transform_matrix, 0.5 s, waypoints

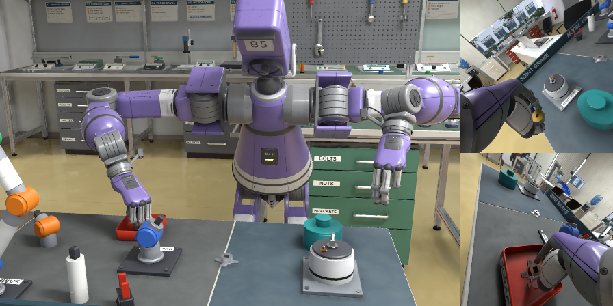R 432 -302 21, 0 0 -100, 69 73 0, 17, tips 15 25 124, 15 70 126, 6 45 65, -10 42 58. L 485 276 149, 0 0 -100, -96 27 0, 21, tips 15 -29 124, 23 -65 125, 6 -64 125, -10 -43 56. Base. Camera 1545 90 558, -95 -14 -29, -14 99 -1
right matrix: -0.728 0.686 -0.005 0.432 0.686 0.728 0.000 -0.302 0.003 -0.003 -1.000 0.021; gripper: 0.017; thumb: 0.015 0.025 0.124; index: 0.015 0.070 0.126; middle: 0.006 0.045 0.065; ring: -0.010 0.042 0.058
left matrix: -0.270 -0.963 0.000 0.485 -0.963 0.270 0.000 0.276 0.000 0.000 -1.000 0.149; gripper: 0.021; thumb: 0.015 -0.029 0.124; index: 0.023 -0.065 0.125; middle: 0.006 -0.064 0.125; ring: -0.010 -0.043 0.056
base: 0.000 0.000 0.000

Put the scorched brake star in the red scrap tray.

right matrix: -0.733 0.680 -0.002 0.432 0.680 0.733 -0.001 -0.302 0.001 -0.002 -1.000 0.039; gripper: 0.019; thumb: 0.015 0.023 0.124; middle: 0.006 0.044 0.072; ring: -0.010 0.041 0.065
left matrix: -0.257 -0.967 0.003 0.485 -0.967 0.256 -0.003 0.276 0.002 -0.004 -1.000 0.150; gripper: 0.006; thumb: 0.015 -0.041 0.121; index: 0.023 -0.059 0.123; middle: 0.007 -0.057 0.122; ring: -0.010 -0.042 0.056
